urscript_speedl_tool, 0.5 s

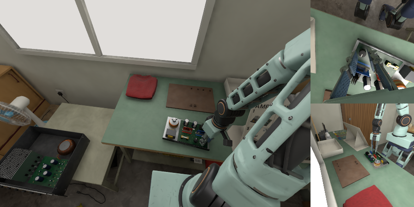R 261 645 274, 0 100 0, -91 0 -41, 30. Base. Camera 696, 0 78 63, 100 0 0

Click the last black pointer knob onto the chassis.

speedl(in_tool([0.005, -0.017, -0.158, 0.01, 0.00, 0.00]), a=5)
rq_move(128)
set_base([0.000, 0.000, 0.000])
